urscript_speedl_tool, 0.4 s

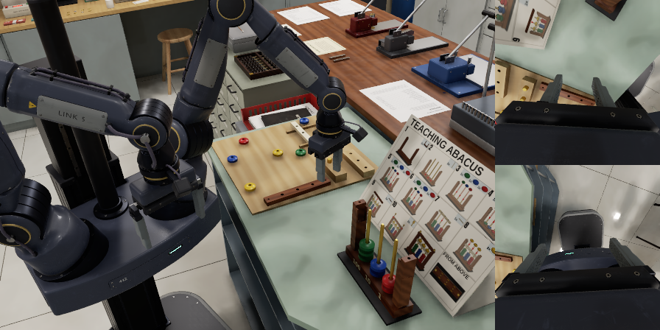R -191 573 644, 0 100 0, -77 0 -63, 110. L 155 706 967, 0 100 -1, -76 -1 -65, 52. Base. Camera 1613, -5 57 82, 100 9 0

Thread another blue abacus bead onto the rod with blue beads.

speedl(in_tool([0.000, 0.000, 0.000, 0.00, 0.00, 0.00]), a=5) # right
rq_move(0) # right
speedl(in_tool([-0.220, -0.043, 0.087, 0.02, 0.01, -0.46]), a=5) # left
rq_move(135) # left
set_base([0.000, 0.000, 0.000])
